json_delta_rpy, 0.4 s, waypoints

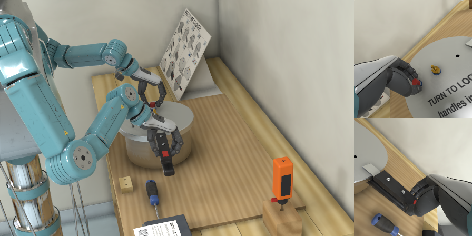R 401 -160 158, 0 0 -100, 98 -18 0, 27, tips 15 24 125, 21 65 125, 4 66 125. L 455 141 169, 0 0 -100, -99 12 0, 21, tips 15 -29 125, 24 -65 125, 7 -64 125. Base. Camera 34 -1503 994, 26 85 -46, 94 -33 -7

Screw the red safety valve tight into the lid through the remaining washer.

{"right": {"position": {"x": 0.1, "y": 0.0, "z": -0.2}, "grip": 0.12, "thumb": {"thumb_x": 2.6, "thumb_y": 20.9, "thumb_z": -5.2}, "index": {"index_x": -0.8, "index_y": -14.7, "index_z": -4.7}, "middle": {"middle_x": -0.1, "middle_y": -4.5, "middle_z": -1.5}}, "left": {"position": {"x": 1.0, "y": 1.1, "z": -0.3}, "rotation": {"roll": 0.1, "pitch": -0.2, "yaw": 48.2}, "thumb": {"thumb_x": 0.4, "thumb_y": -0.1, "thumb_z": 0.0}, "index": {"index_x": 0.0, "index_y": 0.6, "index_z": 0.0}, "middle": {"middle_x": 0.0, "middle_y": 1.0, "middle_z": 0.0}}}
